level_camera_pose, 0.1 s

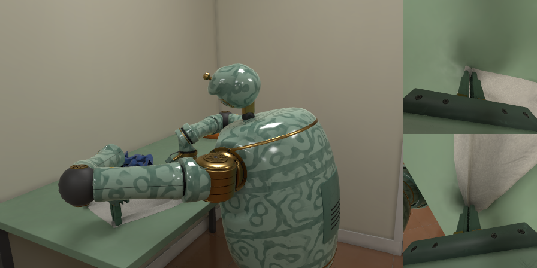R -68 523 1249, 0 100 1, -83 -1 55, 2. L -296 535 1047, 1 100 0, -66 1 75, 5. Base. Camera 548, -1 24 97, 100 5 0
R483631562500600501417499555002 L426634512501600500434501575005 B500500500

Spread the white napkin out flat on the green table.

R483631562500600501417499555001 L426634512501600500434501575007
